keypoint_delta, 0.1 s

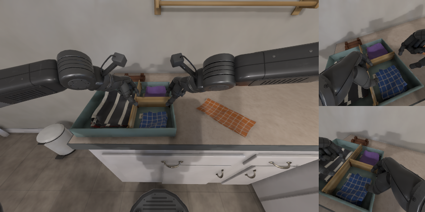R 36 285 344, -48 88 1, 1 0 100, 28, tips 15 17 124, 15 77 126, 6 43 74, -10 41 66, -22 39 60. L -96 285 345, 44 90 0, -1 0 -100, 28, tips 15 -17 124, 15 -77 126, 6 -44 74, -10 -40 66, -22 -39 59. Base. Head 0 42. Camera 437, 0 69 72, 100 0 0

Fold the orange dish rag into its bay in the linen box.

R498500500500501505500501496t500500500i500500500m500500499r500500500l500500499 L498501500500499505500499496t500500500i500500500m500500500r500500500l500500500 B500485500
